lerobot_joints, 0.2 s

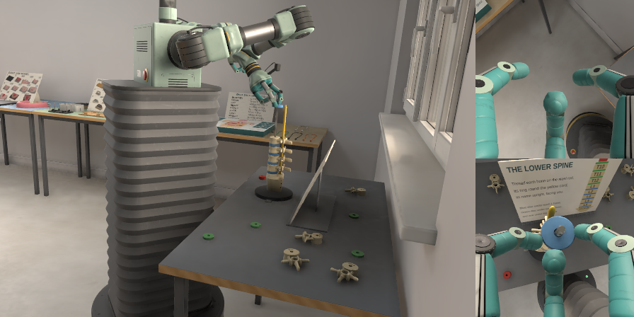R joints 110 15 -112 131 -137 133 57, 385 -173 346, 26 -59 -76, -97 -16 -20, 38, tips 0 -24 134, 30 18 148, 18 -11 95. L joints 121 60 -109 123 100 -95 -144, 526 329 436, 57 15 -81, 49 -85 19, 48, tips 0 32 139, 38 -22 146, 18 11 95. Torso joints 447. Base. Camera -434 -1434 523, 46 85 -25, 89 -46 5
{"right_j1.pos": 109.5, "right_j2.pos": 14.7, "right_j3.pos": -112.0, "right_j4.pos": 130.6, "right_j5.pos": -136.9, "right_j6.pos": 133.4, "right_j7.pos": 57.0, "right_grip.pos": 27, "right_thumb_x.pos": 0.0, "right_thumb_y.pos": -24.5, "right_thumb_z.pos": 133.7, "right_index_x.pos": 30.4, "right_index_y.pos": 17.9, "right_index_z.pos": 147.7, "right_middle_x.pos": 17.8, "right_middle_y.pos": -10.8, "right_middle_z.pos": 95.1, "left_j1.pos": 120.6, "left_j2.pos": 60.3, "left_j3.pos": -109.4, "left_j4.pos": 123.4, "left_j5.pos": 99.5, "left_j6.pos": -95.3, "left_j7.pos": -143.7, "left_grip.pos": 34, "left_thumb_x.pos": 0.0, "left_thumb_y.pos": 32.2, "left_thumb_z.pos": 139.1, "left_index_x.pos": 37.8, "left_index_y.pos": -21.7, "left_index_z.pos": 146.2, "left_middle_x.pos": 17.6, "left_middle_y.pos": 10.6, "left_middle_z.pos": 95.4, "t1.pos": 447.3, "forward.pos": 0.0, "left.pos": 0.0, "turn_left.pos": 0.0}

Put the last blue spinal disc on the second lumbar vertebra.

{"right_j1.pos": 102.2, "right_j2.pos": 13.0, "right_j3.pos": -117.0, "right_j4.pos": 129.5, "right_j5.pos": -143.1, "right_j6.pos": 130.9, "right_j7.pos": 62.2, "right_grip.pos": 24, "right_thumb_x.pos": 0.0, "right_thumb_y.pos": -23.3, "right_thumb_z.pos": 133.4, "right_index_x.pos": 28.1, "right_index_y.pos": 15.3, "right_index_z.pos": 147.0, "right_middle_x.pos": 17.9, "right_middle_y.pos": -10.9, "right_middle_z.pos": 95.1, "left_j1.pos": 120.6, "left_j2.pos": 60.3, "left_j3.pos": -109.4, "left_j4.pos": 123.3, "left_j5.pos": 99.5, "left_j6.pos": -95.3, "left_j7.pos": -143.7, "left_grip.pos": 34, "left_thumb_x.pos": 0.0, "left_thumb_y.pos": 32.1, "left_thumb_z.pos": 139.1, "left_index_x.pos": 37.9, "left_index_y.pos": -21.9, "left_index_z.pos": 146.2, "left_middle_x.pos": 17.5, "left_middle_y.pos": 10.6, "left_middle_z.pos": 95.4, "t1.pos": 447.3, "forward.pos": 0.0, "left.pos": 0.0, "turn_left.pos": 0.0}
